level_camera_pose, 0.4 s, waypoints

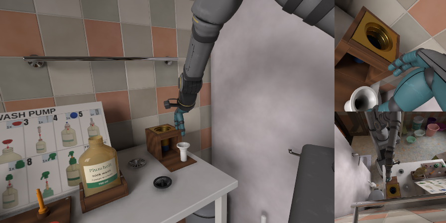R 39 205 610, 0 100 0, -17 0 99, 70, tips 13 -2 104, 18 80 105, 3 81 105. Base. Camera 338, -1 20 98, 100 7 0
R510551403500600500483500599070t500500500i500500500m500500500 B500500500

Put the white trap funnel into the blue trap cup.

R512564401500600501490499600070t500499500
